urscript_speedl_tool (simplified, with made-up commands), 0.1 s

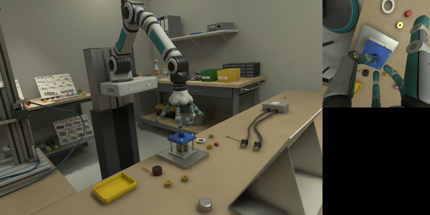R 69 301 884, 1 100 0, 25 0 -97, 39, tips 0 -27 146, 111 -36 131, 16 22 147, -16 22 147, -111 -36 131. Camera 465, -2 25 97, 100 8 0

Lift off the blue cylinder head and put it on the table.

speedl(in_tool([-0.015, 0.006, 0.000, 0.01, -0.03, -0.02]), a=5)
rq_move(192)
set_thumb([0.000, 0.000, 0.000])
set_index([0.000, 0.000, 0.000])
set_middle([0.000, 0.000, 0.000])
set_ring([0.000, 0.000, 0.000])
set_little([0.000, 0.000, 0.000])
